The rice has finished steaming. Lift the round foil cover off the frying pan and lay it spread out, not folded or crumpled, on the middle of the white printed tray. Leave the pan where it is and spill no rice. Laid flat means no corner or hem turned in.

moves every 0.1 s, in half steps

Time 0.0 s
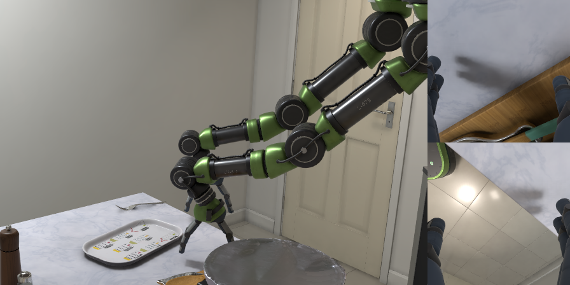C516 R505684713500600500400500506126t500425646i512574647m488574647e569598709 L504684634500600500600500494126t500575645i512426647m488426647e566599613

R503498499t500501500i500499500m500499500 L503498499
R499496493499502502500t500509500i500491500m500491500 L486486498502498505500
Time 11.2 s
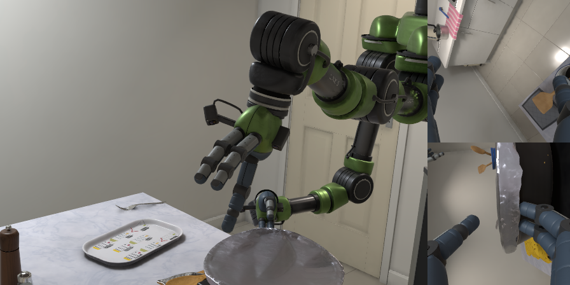C516 R543651601497508400500600508046t500468646i512531647m488531647e621654697 L504571433458570442521570569126t500575645i512426647m488426647e573547519

R504488502494500499500t500505500i500495500m500495500
R501478503489500499500
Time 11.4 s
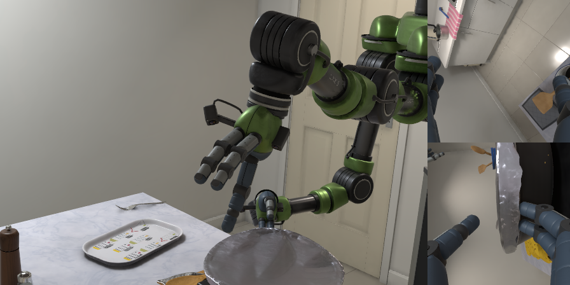C516 R543651601497508400500600508046t500468646i512531647m488531647e621654697 L504571433458570442521570569126t500575645i512426647m488426647e573547519

R502476501487500500500t500505500i500495500m500495500
R503480499488500501500t500505500i500495500m500495500
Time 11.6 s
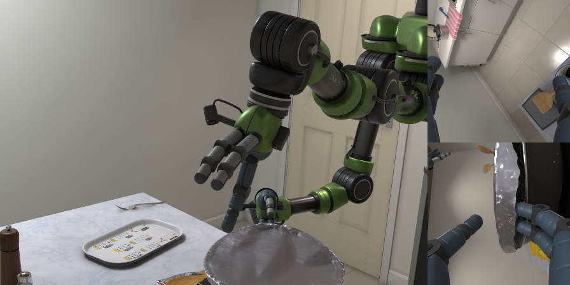C516 R543649601497503400500600503037t500473646i512527647m488527647e620653697 L504571433458570442521570569126t500575645i512426647m488426647e573547519

R503486493t500505500i500495500m500495500
R501492487496500500500t500505500i500495500m500495500
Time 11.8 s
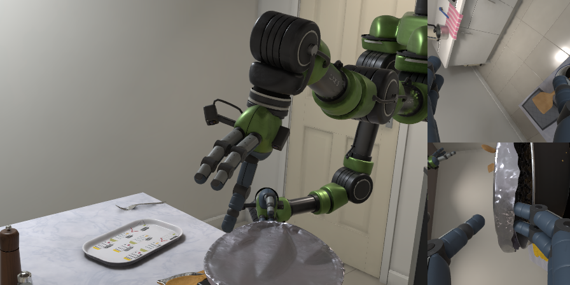C516 R543647600498501400500600501031t500475646i512524647m488524647e620653697 L504571433458570442521570569126t500575645i512426647m488426647e573547519

R500496485t500505500i500495500m500495500
R501498487t500505500i500495500m500495500
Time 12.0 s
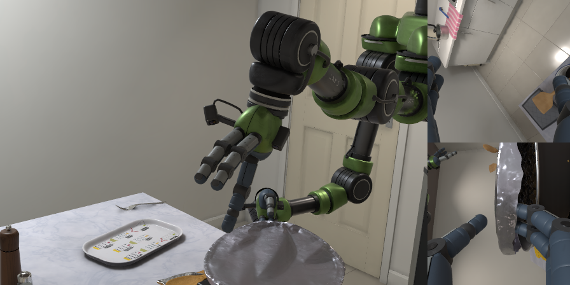C516 R543647598497500400500600500026t500478646i512521647m488521647e619653696 L504571433458570442521570569126t500575645i512426647m488426647e573547519

Rt500505500i500495500m500495500
R503498499t500505500i500495500m500495500
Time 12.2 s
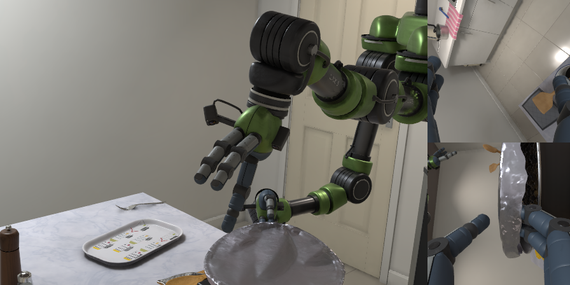C516 R543647597497500400500600500020t500481646i512518647m488518647e619653696 L504571433458570442521570569126t500575645i512426647m488426647e573547519

Rt500505500i500495500m500495500
Rt500505500i500495500m500495500
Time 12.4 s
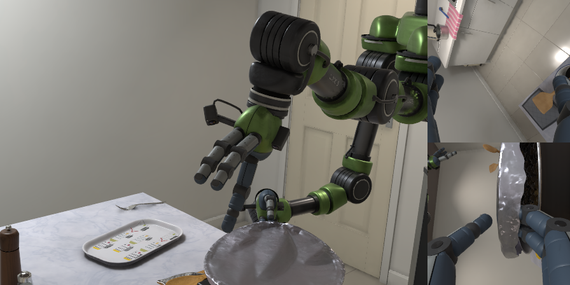C516 R543647597497500400500600500016t500484646i512516647m488516647e619653696 L504571433458570442521570569126t500575645i512426647m488426647e573547519

R502498501t500505500i500495500m500495500
Rt500505500i500495500m500495500
